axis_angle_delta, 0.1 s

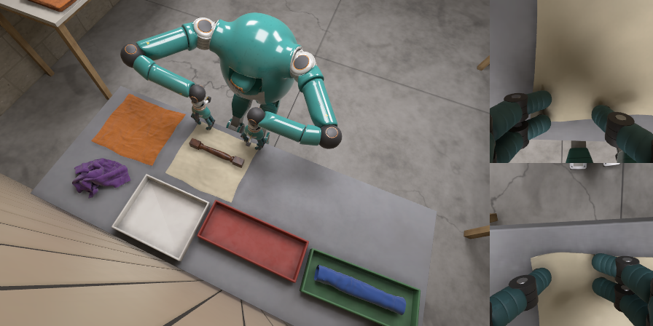R 349 -135 22, 0 -1 -100, 1 100 -1, 34, tips 0 -26 145, 12 25 146, -12 25 146. L 350 134 21, -1 0 -100, -2 -100 1, 34, tips 0 26 145, 12 -25 146, -12 -25 146. Base. Camera 929 320 1116, -39 -15 -91, -40 91 2

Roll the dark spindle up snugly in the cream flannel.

right position: 0.1 0.0 -0.1; gripper: 3.4; thumb: 0.0 0.0 0.0; index: 0.0 0.0 0.0; middle: 0.0 0.0 0.0
left position: 0.0 0.0 -0.1; gripper: 3.4; thumb: 0.0 0.0 0.0; index: 0.0 0.0 0.0; middle: 0.0 0.0 0.0
base: 0.0 0.0 0.0
